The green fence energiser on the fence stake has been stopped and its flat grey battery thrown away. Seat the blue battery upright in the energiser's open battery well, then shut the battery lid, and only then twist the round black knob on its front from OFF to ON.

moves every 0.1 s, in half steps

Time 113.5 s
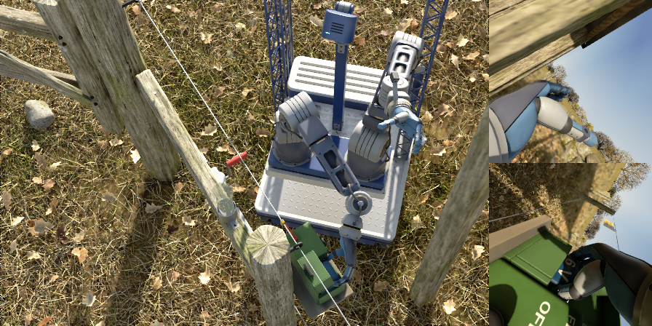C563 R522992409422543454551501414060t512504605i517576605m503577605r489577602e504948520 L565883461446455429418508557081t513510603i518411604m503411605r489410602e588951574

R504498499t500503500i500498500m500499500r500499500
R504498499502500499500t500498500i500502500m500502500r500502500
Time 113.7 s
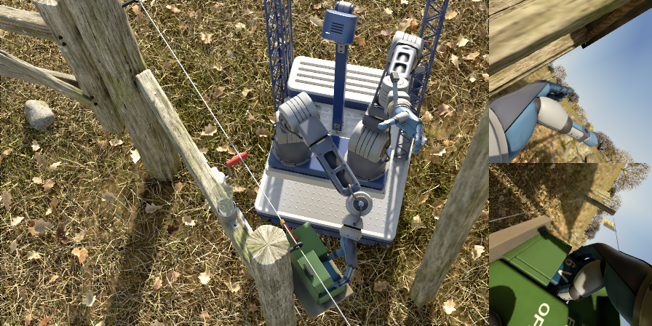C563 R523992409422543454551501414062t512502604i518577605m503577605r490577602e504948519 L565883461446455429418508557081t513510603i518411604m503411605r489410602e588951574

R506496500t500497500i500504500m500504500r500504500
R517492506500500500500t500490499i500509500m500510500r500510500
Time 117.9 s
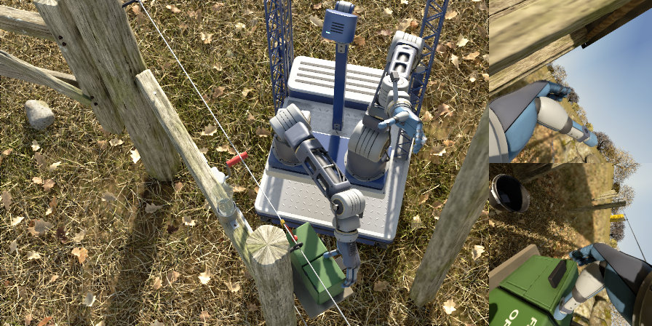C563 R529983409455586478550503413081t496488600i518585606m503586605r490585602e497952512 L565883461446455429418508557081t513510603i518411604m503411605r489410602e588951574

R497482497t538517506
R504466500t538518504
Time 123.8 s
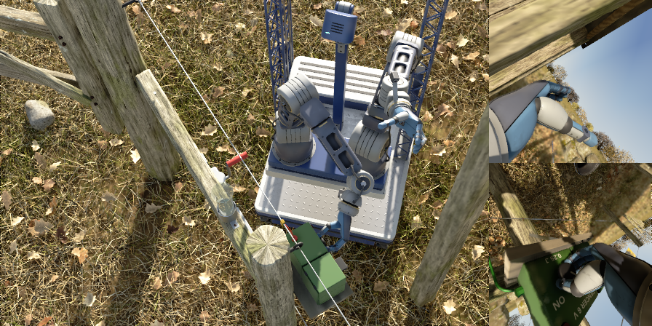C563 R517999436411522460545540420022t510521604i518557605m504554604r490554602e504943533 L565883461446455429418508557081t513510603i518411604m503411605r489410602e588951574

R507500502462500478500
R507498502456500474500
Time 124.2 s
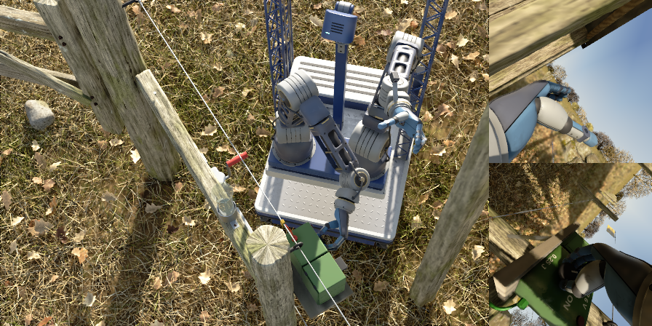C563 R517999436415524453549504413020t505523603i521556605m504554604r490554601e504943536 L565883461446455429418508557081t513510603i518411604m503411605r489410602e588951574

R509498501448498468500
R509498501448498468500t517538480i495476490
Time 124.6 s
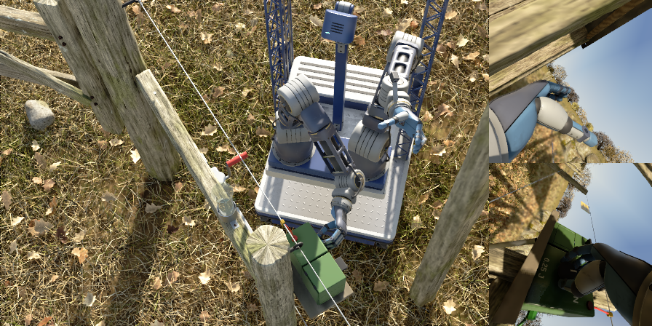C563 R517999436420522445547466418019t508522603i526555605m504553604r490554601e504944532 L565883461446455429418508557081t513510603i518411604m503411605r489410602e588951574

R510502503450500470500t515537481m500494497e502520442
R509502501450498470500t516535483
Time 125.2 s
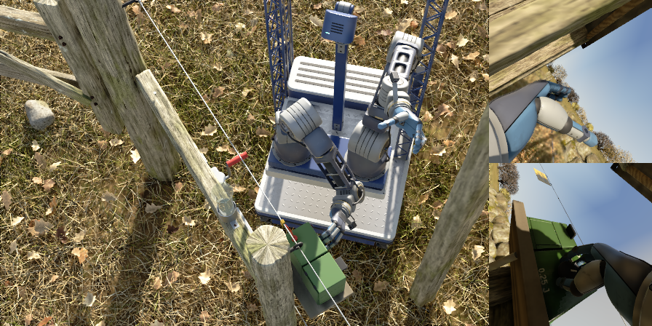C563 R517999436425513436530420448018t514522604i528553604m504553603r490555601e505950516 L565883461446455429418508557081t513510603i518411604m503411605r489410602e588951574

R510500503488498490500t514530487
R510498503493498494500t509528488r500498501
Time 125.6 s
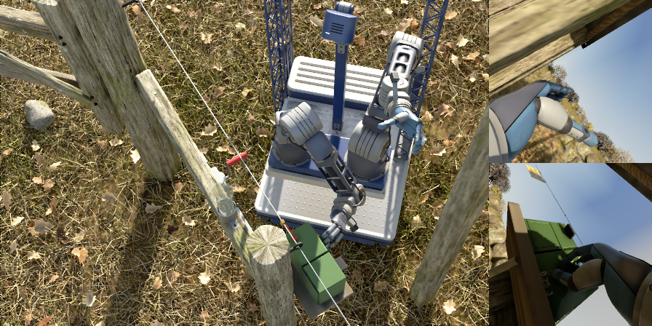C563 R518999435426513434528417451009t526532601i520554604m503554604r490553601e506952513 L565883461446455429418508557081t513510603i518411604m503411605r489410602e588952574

Rt492523491i493486496m501492498r500496501
R496496508500500500500t490511497m501492498
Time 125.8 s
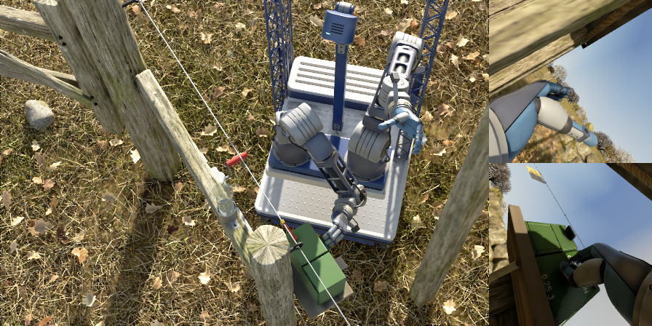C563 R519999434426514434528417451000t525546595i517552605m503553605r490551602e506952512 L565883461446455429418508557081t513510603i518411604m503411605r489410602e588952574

Rt491504500
R495500508498502501500t492499502
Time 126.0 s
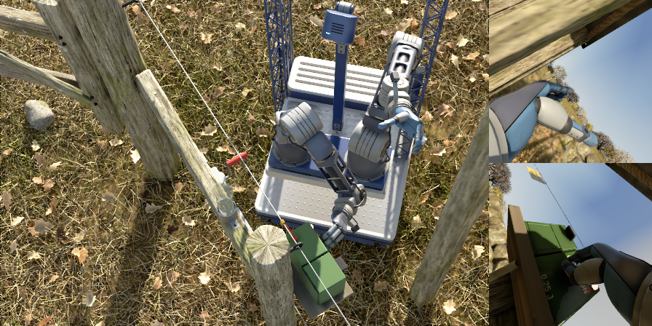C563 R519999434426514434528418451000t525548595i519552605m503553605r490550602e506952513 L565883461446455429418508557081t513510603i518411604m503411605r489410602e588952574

hold
R495498508
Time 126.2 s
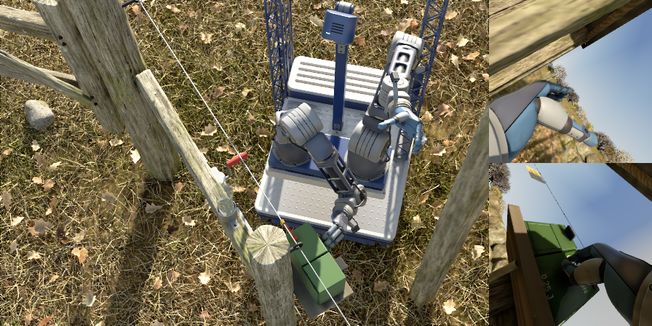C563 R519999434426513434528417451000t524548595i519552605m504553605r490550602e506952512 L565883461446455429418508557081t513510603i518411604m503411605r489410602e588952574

R495498510500500500500t492493504i499491497m500497498r499502500
R499496513t491478509i499503500m500506500r499509501
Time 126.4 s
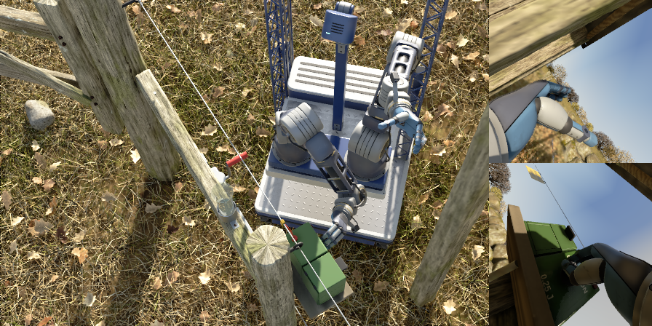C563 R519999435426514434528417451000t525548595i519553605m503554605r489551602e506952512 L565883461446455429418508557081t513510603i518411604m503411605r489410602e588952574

R499496513503500501500t490464509i500515500m500512500r499519500
Rt489461509i500517500m500513500r501516500
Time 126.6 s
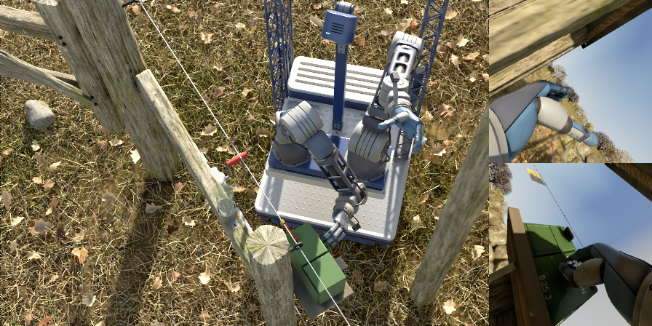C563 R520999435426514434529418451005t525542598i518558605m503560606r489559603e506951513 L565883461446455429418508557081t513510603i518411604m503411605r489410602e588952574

R490498508503502501500t487458506i499515500m500513499r501511499
R491496504503502501500t486467500i499506500m500508500r500506499
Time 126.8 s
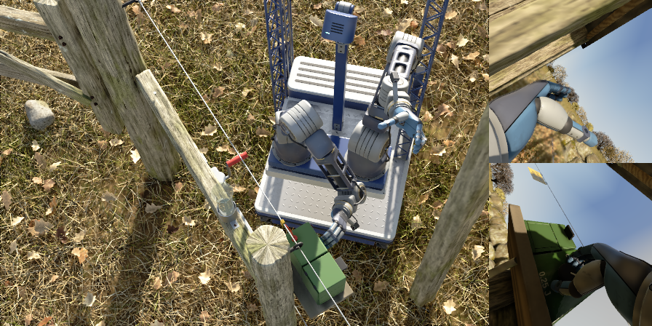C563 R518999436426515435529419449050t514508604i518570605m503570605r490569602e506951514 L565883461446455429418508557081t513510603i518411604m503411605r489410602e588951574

R510496509t495490500m500503500
R527498515501500504500t500503500
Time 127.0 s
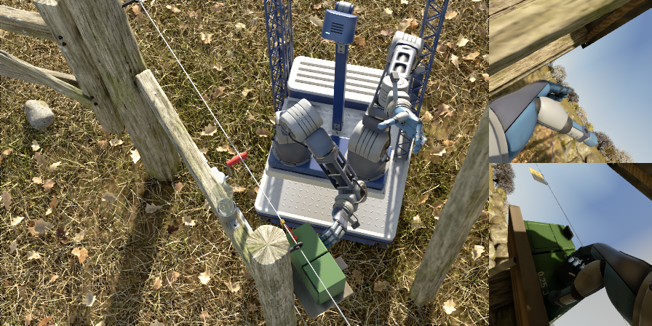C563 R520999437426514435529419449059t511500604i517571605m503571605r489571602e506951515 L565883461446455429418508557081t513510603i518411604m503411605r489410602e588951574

R540496526505500502500t502509501
R545492534510498503500
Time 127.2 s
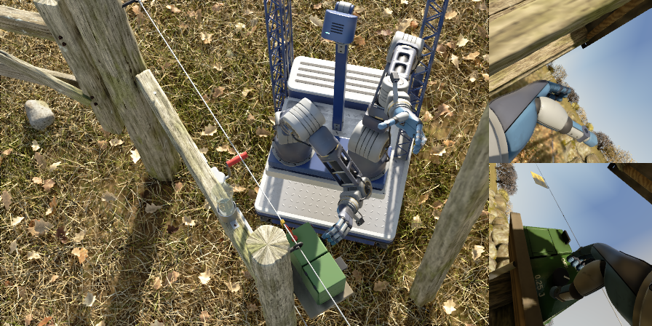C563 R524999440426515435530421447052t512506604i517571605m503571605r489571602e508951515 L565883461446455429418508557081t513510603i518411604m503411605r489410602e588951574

R552482547517496504500
R554470559524494508500
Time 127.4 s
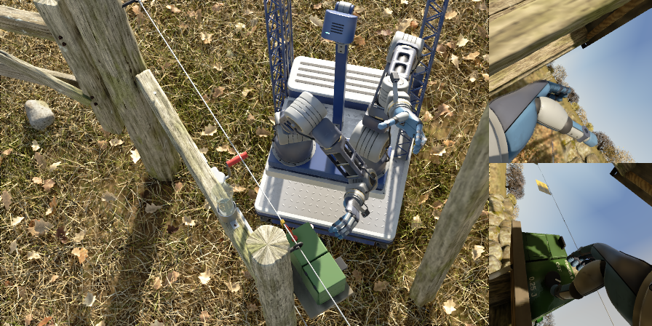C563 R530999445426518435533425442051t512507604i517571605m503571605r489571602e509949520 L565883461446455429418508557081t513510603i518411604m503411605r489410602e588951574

R554466563527492509500
R550468558526492507500
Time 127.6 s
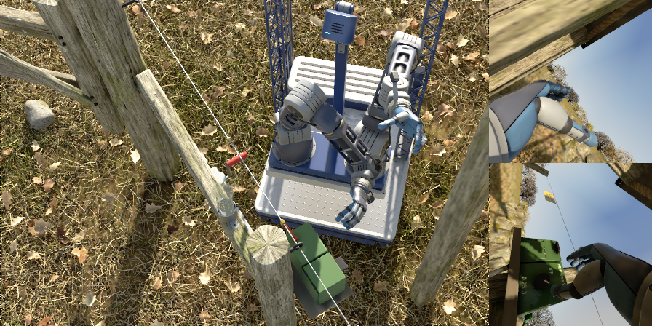C563 R536995452428522435537433436051t512508604i517571605m503571605r489571602e509945529 L565883461446455429418508557081t513510603i518411604m503411605r489410602e588951574

R539474547524494506500
R528480534517496504500
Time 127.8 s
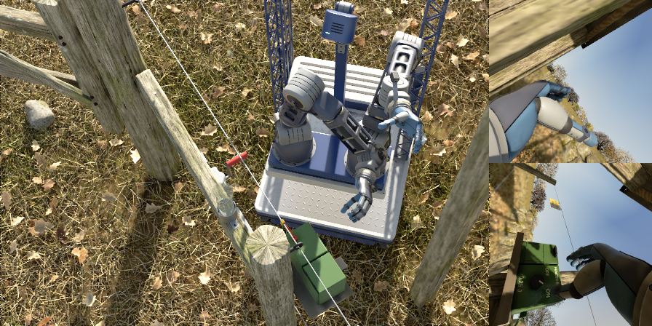C563 R540993456428526435540439431051t512508604i517571605m503571605r489571602e508943537 L565883461446455429418508557081t513510603i518411604m503411605r489410602e588951574

R516488520510498503500
hold
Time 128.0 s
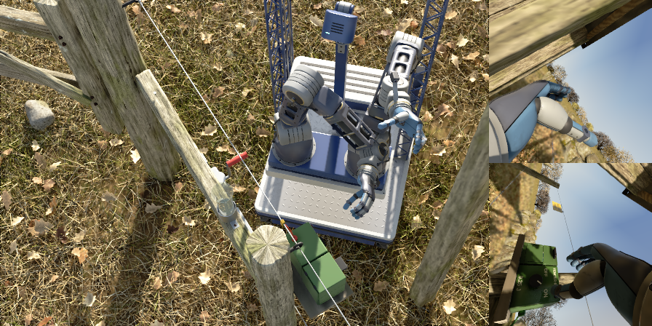C563 R541992458429527436541441430051t512508604i517571605m503571605r489571602e508942540 L565883461446455429418508557081t513510603i518411604m503411605r489410602e588951574

R501498504
hold
hold
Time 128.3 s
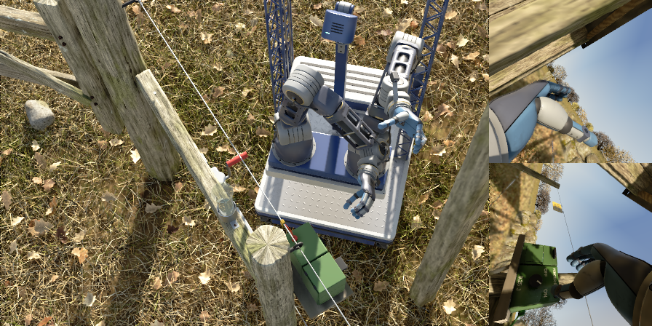C563 R541992458429527436541441430051t512508604i517571605m503571605r489571602e508942540 L565883461446455429418508557081t513510603i518411604m503411605r489410602e588951574

hold
hold
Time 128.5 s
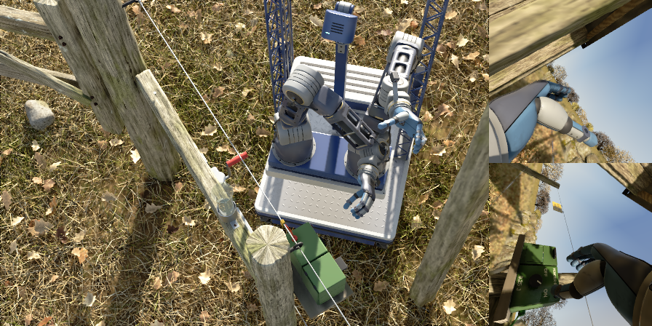C563 R541992458429527436541441430051t512508604i517571605m503571605r489571602e508942540 L565883461446455429418508557081t513510603i518411604m503411605r489410602e588951574

hold
hold
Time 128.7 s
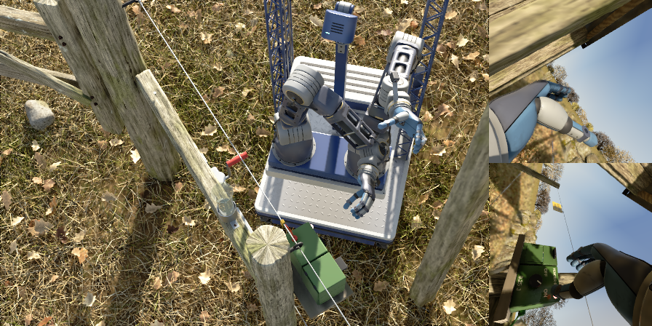C563 R541992458429527436541441430051t512508604i517571605m503571605r489571602e508942540 L565883461446455429418508557081t513510603i518411604m503411605r489410602e588951574

hold
hold
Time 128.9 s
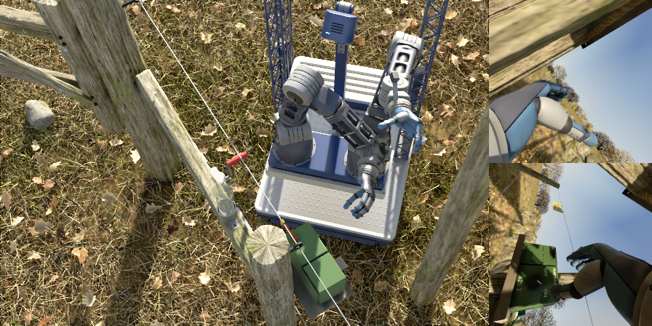C563 R541992458429527436541441430051t512508604i517571605m503571605r489571602e508942540 L565883461446455429418508557081t513510603i518411604m503411605r489410602e588951574

hold
hold
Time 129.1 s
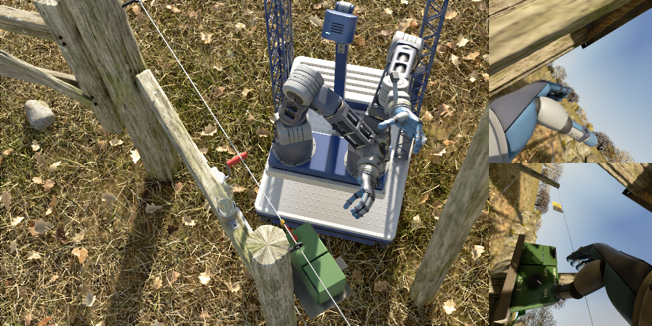C563 R541992458429527436541441430051t512508604i517571605m503571605r489571602e508942540 L565883461446455429418508557081t513510603i518411604m503411605r489410602e588951574

hold
hold
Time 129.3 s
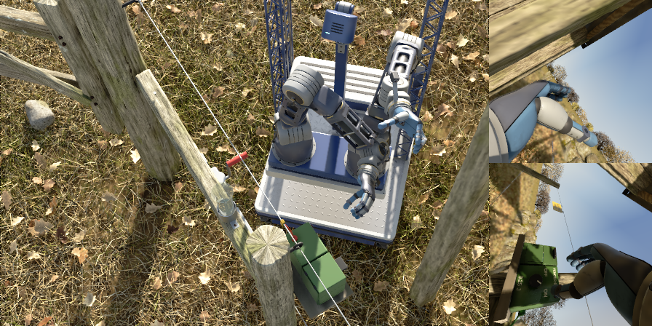C563 R541992458429527436541441430051t512508604i517571605m503571605r489571602e508942540 L565883461446455429418508557081t513510603i518411604m503411605r489410602e588951574

hold
hold
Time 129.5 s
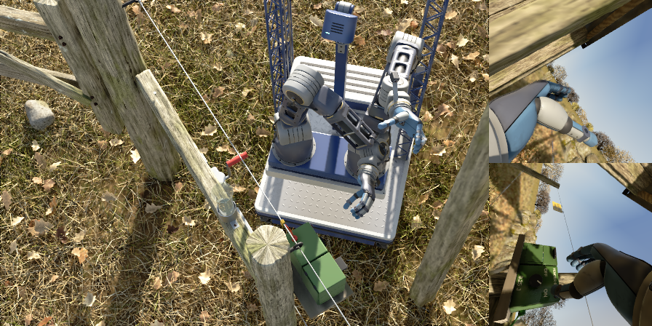C563 R541992458429527436541441430051t512508604i517571605m503571605r489571602e508942540 L565883461446455429418508557081t513510603i518411604m503411605r489410602e588951574

done
